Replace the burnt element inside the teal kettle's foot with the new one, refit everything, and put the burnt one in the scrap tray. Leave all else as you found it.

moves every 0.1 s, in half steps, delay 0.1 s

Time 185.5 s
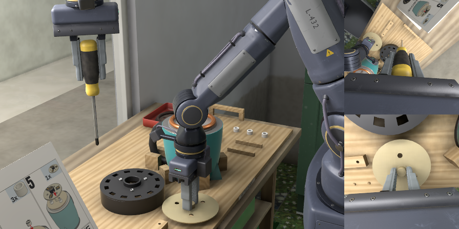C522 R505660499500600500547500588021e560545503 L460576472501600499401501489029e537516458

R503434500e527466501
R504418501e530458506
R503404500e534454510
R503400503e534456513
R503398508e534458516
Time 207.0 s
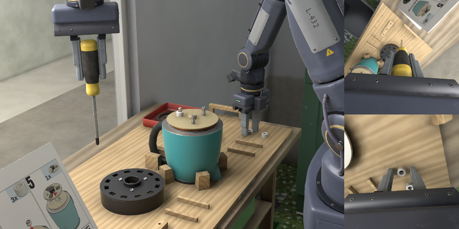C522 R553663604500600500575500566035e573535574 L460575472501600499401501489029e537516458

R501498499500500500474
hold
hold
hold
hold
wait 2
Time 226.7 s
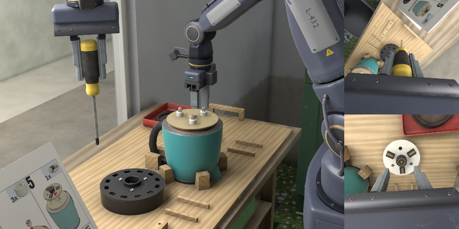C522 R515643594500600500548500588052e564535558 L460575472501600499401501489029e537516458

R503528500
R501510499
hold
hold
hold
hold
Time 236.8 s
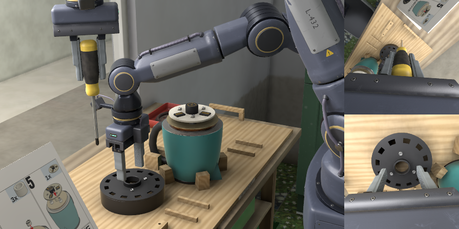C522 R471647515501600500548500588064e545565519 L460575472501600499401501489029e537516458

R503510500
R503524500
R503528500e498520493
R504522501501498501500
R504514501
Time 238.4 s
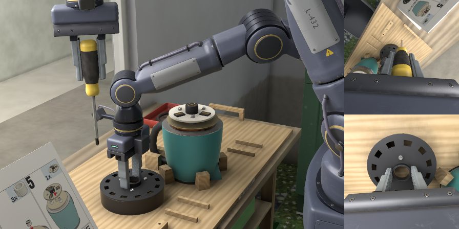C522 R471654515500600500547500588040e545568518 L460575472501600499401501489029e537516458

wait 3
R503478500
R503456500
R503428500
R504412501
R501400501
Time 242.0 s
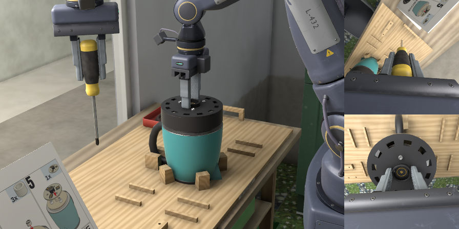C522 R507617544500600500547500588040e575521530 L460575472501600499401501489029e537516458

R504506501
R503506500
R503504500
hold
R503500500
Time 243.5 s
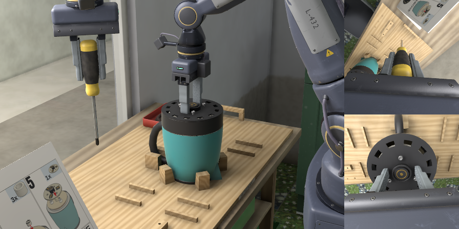C522 R507619544500600500547500588056e575522530 L460576472501600499401501489029e537516458

R513446512500502500500e524482501
R528434532500508500500
R547444552500512500500
R566472570500516500500
R576492582500520500500 L510498510
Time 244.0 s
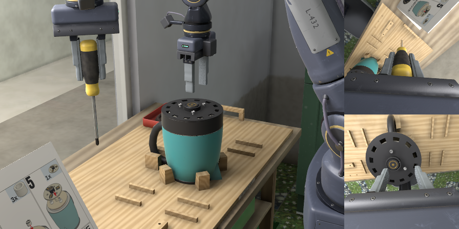C522 R512607550500600500552500586056e582516533 L460575472501600499401501489029e537516458

R578500587500520500500 L521496525
R576500582500518500500 L535494544
R576500582500520500500e536488529 L549494559
R576500582501520499500 L560494573
R575500581501520499500 L563492579
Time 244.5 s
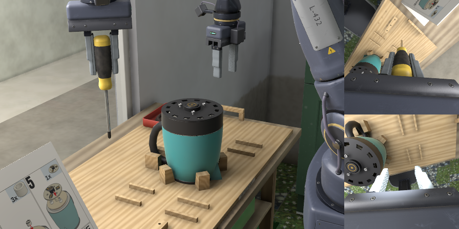C522 R532606573499600499566501575056e595511543 L466575481501600499401501489029e541514459

R575500581500520500500 L565492583
R572502578500518500500 L565494583
R563500567501514499500 L565494580
R548500551501512499500 L565494580
R531498532500508500500 L565494580
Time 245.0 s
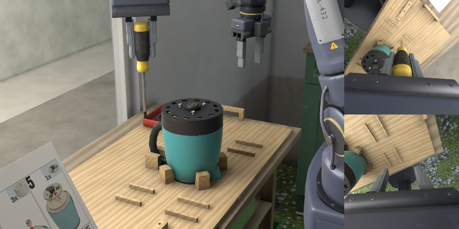C522 R551606594500600500578501563056e604509551 L483574503501600499401501489029e550511464

R513498512 L563494579
L563492581
L565492583
L560504576
L553524566
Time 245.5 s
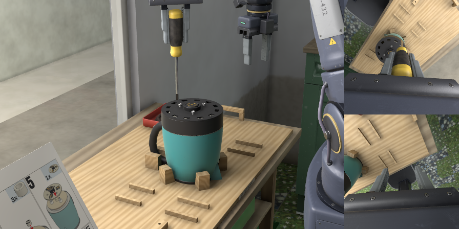C522 R555606599500600499580501560056e605509553 L502572528501600499401501489029e558512474

L538538544
L519544521
L507534504
hold
L500500497
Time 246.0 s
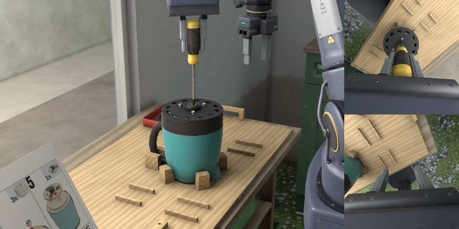C522 R555606599500600499580501560056e605509553 L508581536501600499401501489029e559513479

L500498497
hold
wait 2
R501500496 L500498494
hold
R500498497
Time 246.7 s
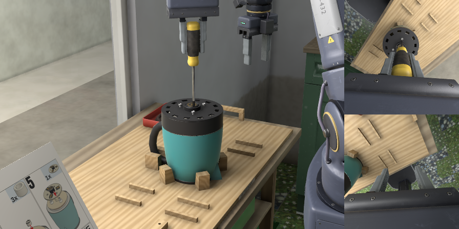C522 R555607599500600499580501560056e605509553 L508582536501600499401501489029e559513478

hold
hold
L501504499
L501510499
L501518499
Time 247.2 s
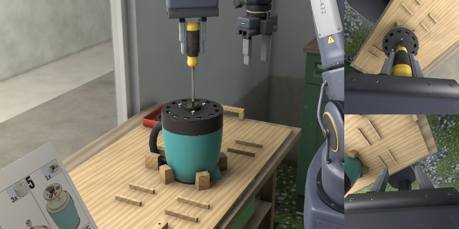C522 R554607599500600499580501560056e605509553 L508582536501600499401501489029e559513478

L503522497499508501500
L503516497501548501500
L503508497501592501500
L501508499500614500500
L501508499499618499500
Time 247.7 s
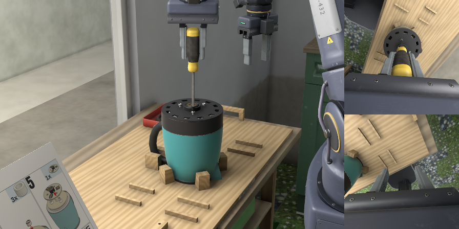C522 R555606598500600499580501560056e605509553 L508585536499600499403500523029e557513477

L501508496501618499500
L501508496501618499500
L501508496500618500500
L501508496500618500500
L501508496500618500500
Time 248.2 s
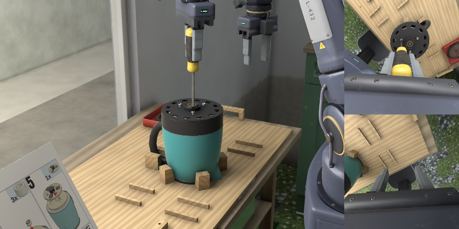C522 R554607599500600499580501560056e605509553 L508585536499600500476500597029e551513471

L501508496499618499500
L500508497499618499500
L500508497499620499500
L501508496500618500500
L501508496500618500500
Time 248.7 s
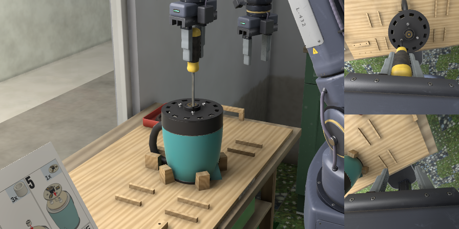C522 R554607599500600499580501560056e605509553 L508585536499600500575500566029e545514467

L500506497500620500500
L500506497499618499500
L500506497499618499500
L500506497500616500500e481508496
L500506497500620500500
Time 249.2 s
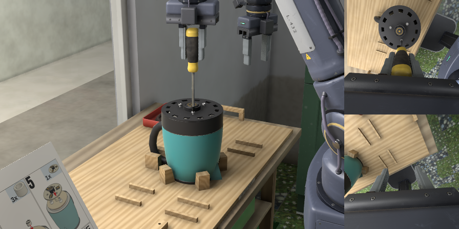C522 R554607599500600499580501560056e605509553 L508585536500600501593500464029e539516464

L500506497500618500500
L499506499500620500500
L500506500500612500500
L501506499500568500500
hold
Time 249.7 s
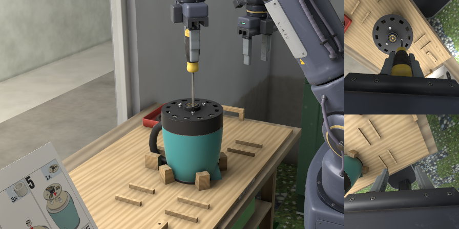C522 R554606599500600499580501560056e605509553 L508585536501600500512500401029e533519462

hold
hold
L500490497
L501476499500492500500
L503478497500452500500
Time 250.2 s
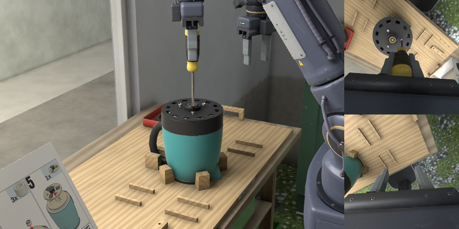C522 R554607599500600499580501560056e605509553 L507584536501600500502500400029e533519462

R503498497 L504494496500410500500
L503500497500390500500
L501500499500384500500
L503500497500384500500
L503500497500384500500
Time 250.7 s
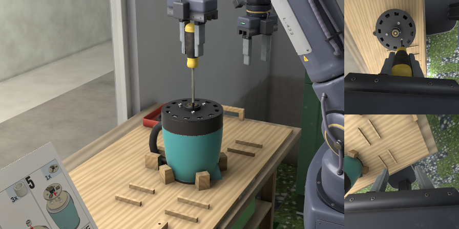C522 R554606598500600500580501560056e605509553 L508583536501600501579500438029e537516463

L503500497500384500500
L503500497500384500500
L501498499500384500500
L501498499500382500500
L503500500500384500500
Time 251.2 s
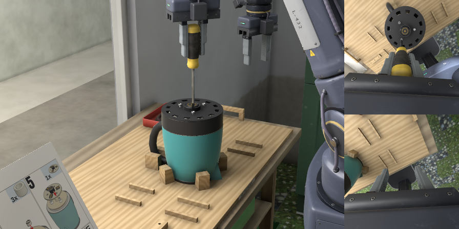C522 R554606598500600500580501560056e605509553 L508583536499600501591500542029e543514465

L503500500500384500500
L501500499500382500500
L501500499500382500500
L501500499500386500500
L501500499500384500500
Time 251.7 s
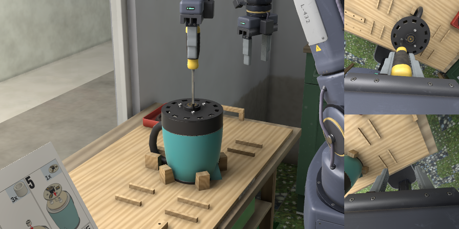C522 R554607599500600500580501560056e605509553 L508584536499600500494500600029e549513470

L501500499500382500500
L501500499500382500500e528500526
L501500499500384500500
L501498499499382501500
L501500499499384501500
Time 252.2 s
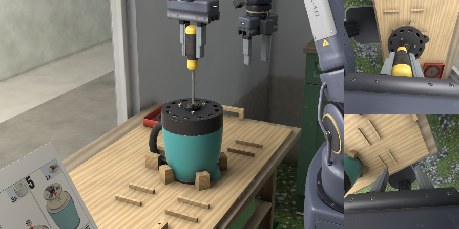C522 R554607599500600500580501560056e605509553 L508584536500600498409501540029e556513476

L501502499501392501500
L500510497501434501500
L501516496500484500500
L503512497500544500500
L503510497500592500500
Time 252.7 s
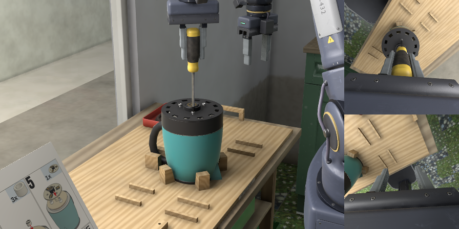C522 R555606598500600499580501560056e605509553 L508585536500600499400500504029e558513478

L501510499500614500500
L500510497500620497500
L501510496500618497500
L501510496500622500500
L501510496500622500500
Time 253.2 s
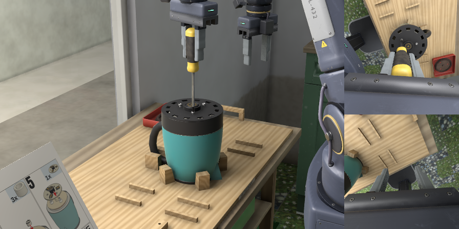C522 R554607598500600499580501560056e605509553 L508585536499600499455500589029e552513472

L501510496500620500500
L501510496500620500500
L501510496500620500500
L500510497499618499500
L500510497499622499500
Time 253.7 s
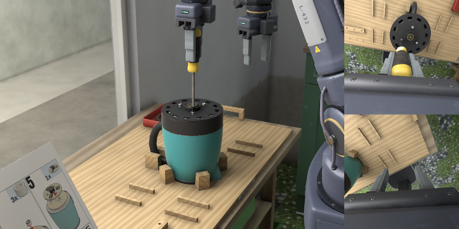C522 R554607598500600500580501560056e605509553 L508585536499600500558500581029e546513468

L500510497500622500500
L501510496500620500500
L500510497500618500500
L500510497500620500500
L500510497500618500500
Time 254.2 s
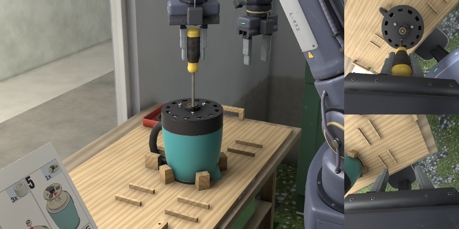C522 R554607598500600500580501560056e605509553 L508585536500600501600500495029e541515465

L500510497500618500500
L499510499500620500500
L500510500500620500500
L501510499500620500500
L501510499500610500500
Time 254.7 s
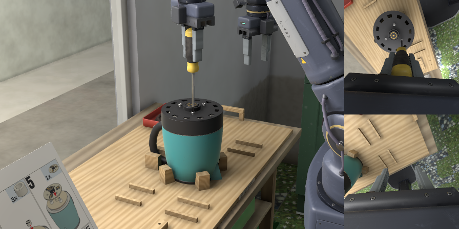C522 R554606598500600500580501560056e605509553 L508585536501600500542500409029e535518462

L501510499501572499500
L500510497501526499500
hold
hold
L501492499
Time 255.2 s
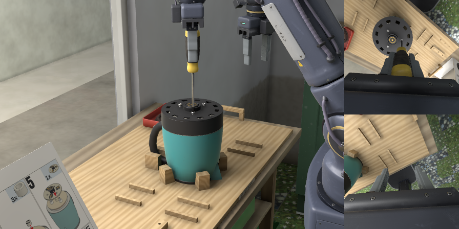C522 R554606598500600500580501560056e605509553 L508585536501600501501501400029e532519461

L501476499500494500500
L503476497500454500500
L506490497499408501500
L503498497499388501500
L501498499500386500500
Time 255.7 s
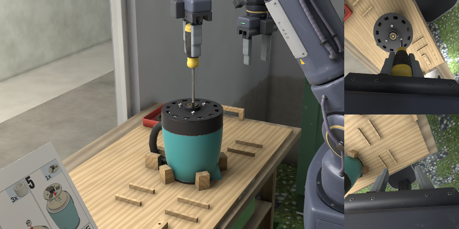C522 R554606598500600500580501560056e605509553 L508583536501600500544500410029e534518462

L501500499500382500500
L503500497500382500500
L503500497500382500500
L503500497500382500500
L503500497500382500500
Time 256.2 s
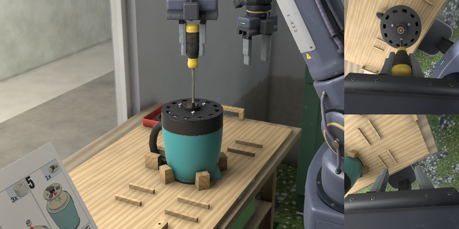C522 R554606598500600500580501560056e605509553 L508583536500600501600500509029e541515464

L501500499500382500500
L503500500501380501500
L503500500501380501500e527494518
L503500500500382500500
L501500499500382500500
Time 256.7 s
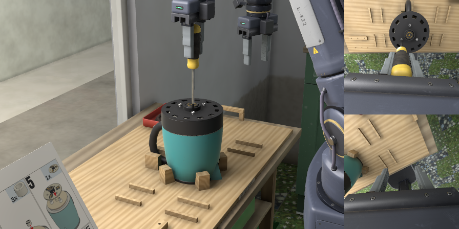C522 R554607598500600500580501560056e605509553 L508583536499600501547500588029e546513467

L501500499500384500500
L501498499500382500500
L501498499500384500500
L501500499500384500500
L501502499500384500500
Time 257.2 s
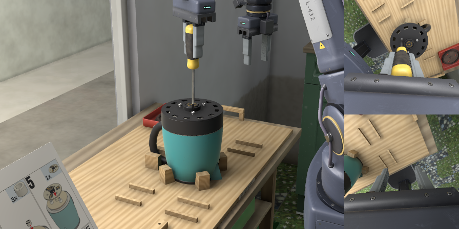C522 R554606599500600500580501560056e605509553 L508584536499600499443500582029e552513472

L501500499501382501500
L500500497501384501500
L500502497500392500500
L500510497500432500500
L501516499500482500500
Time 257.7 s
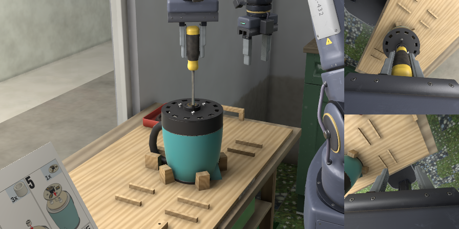C522 R554607599500600499580501560056e605509553 L508584536500600499400500493029e557513477

L503512497500544500500
L501508499500592500500
L501508499500616500500
L503508497500620500500
L501508496500620500500
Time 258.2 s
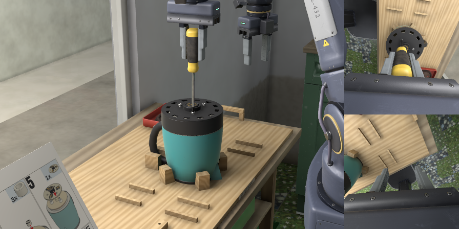C522 R554607598500600499580501560056e605509553 L508586536499600499415500553029e555513475

L501508496500622500500
L500508497499620499500
L500508497500620500500
L501508496500620500500
L501508496500622500500
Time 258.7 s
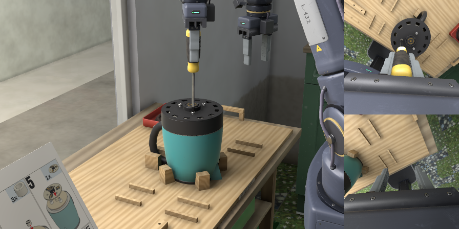C522 R554607599500600499580501560056e605509553 L508586536499600500507500600029e549513470

L500508497500622500500
L500508497500620500500
L500508497500620500500
L500508497500620500500
L500508497500620500500
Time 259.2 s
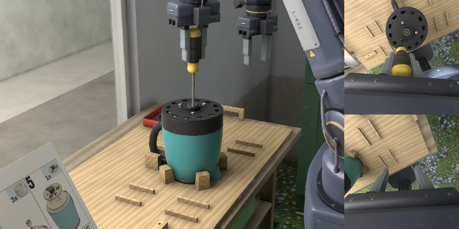C522 R554607598500600500580501560056e605509553 L508586536499600501592500539029e543514466

L500508497500620500500
L500508497500620500500
L499508499500618500500
L500508500500620500500
L500508500500620500500
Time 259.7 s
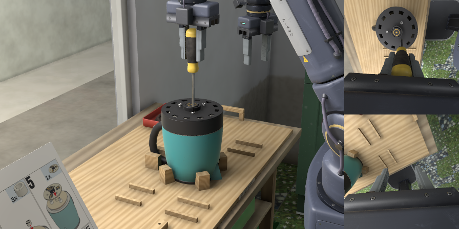C522 R554606598500600500580501560056e605509553 L508586536500600501577500436029e537517463

L501508499500622500500
L501508499501612499500
L501508499501572499500
L501508499500528500500
hold
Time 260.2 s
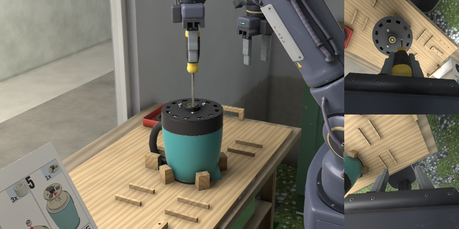C522 R554606598500600500580501560056e605509553 L508586536501600500502500400029e531520461

hold
L500492497
L500476497501492499500
L501476496500452500500
L503490497500408500500
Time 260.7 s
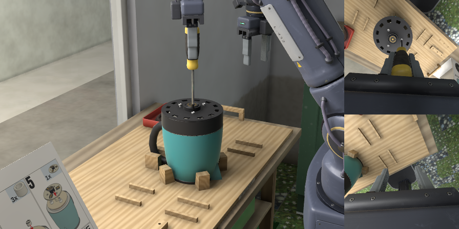C522 R554606599500600500580501560056e605509553 L507583536501600500516500401029e532519461

L504500498500390500500
L503500497500382500500
L503500497500382500500
L503500497500384500500
L501500499500382500500
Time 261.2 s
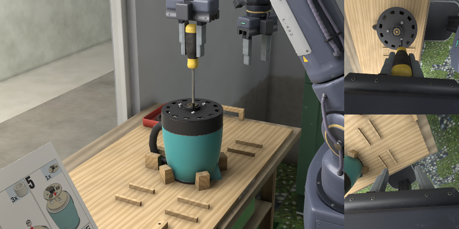C522 R554606598500600500580501560056e605509553 L508583535501600501590500456029e537517462

L501498499500384500500
L503498497500382500500e527490515
L504500498500380500500
L503500500500384500500
L501500499500386500500
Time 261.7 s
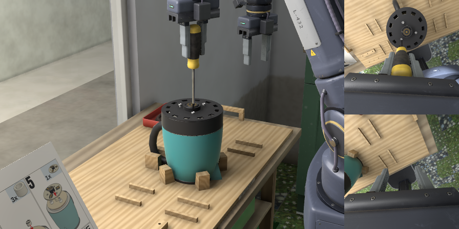C522 R554606598500600500580501560056e605509553 L508583536500600501580500560029e544514466

L501500499500382500500
L503500500500384500500
L503500500500382500500
L501500499500384500500
L501500499500382500500
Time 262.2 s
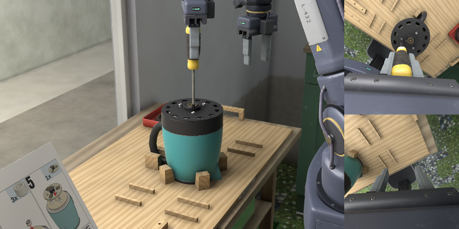C522 R554607599500600500580501560056e605509553 L508584536500600500473500596029e550513470

L501500499500382500500
L501500499499384501500
L499500499499384501500
L500500497501382501500
L500500497501392501500
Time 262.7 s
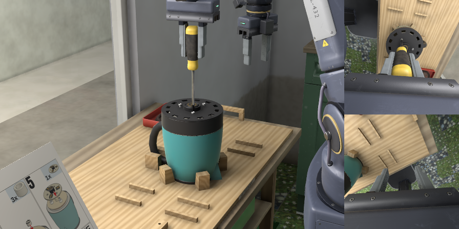C522 R554607599500600499580501560056e605509553 L508584536500600499405500530029e555513475

L501508499500432500500
L501516499500484500500
L503514497500544500500
L503508497500592500500
L501508496500614500500
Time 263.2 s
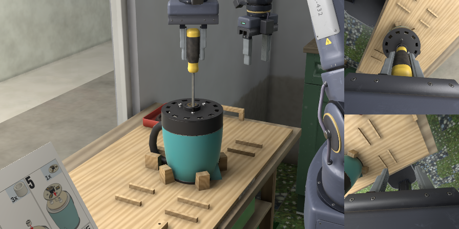C522 R555606598500600499580501560056e605509553 L508586536499600499401500513029e557513477

L501508496501618499500
L500508497500622500500
L500508497500620500500
L500508497500620500500
L501508496500620500500
